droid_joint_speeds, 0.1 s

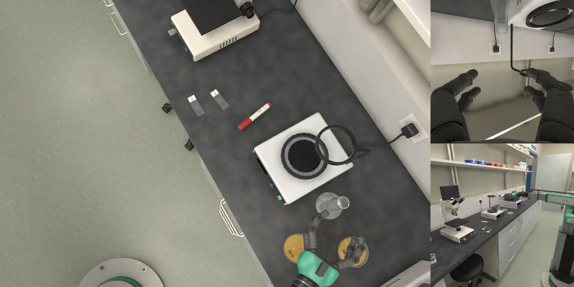R joints 107 83 118 76 -42 -170, -55 -871 247, 40 -90 -16, 91 41 0, 84, tips 18 -50 146, 18 50 146, -18 50 146, -18 -50 146. Torso joints 818. Camera 92 -604 1181, 20 -11 -97, -49 -87 0

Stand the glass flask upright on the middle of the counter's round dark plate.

[0.00, 0.000, 0.000, -0.02, 0.00, 0.01, 0.33, 0.000, 0.000, 0.000, 0.000, 0.000, 0.000, 0.000, 0.000, 0.000, 0.000, 0.000, 0.000, -0.101]
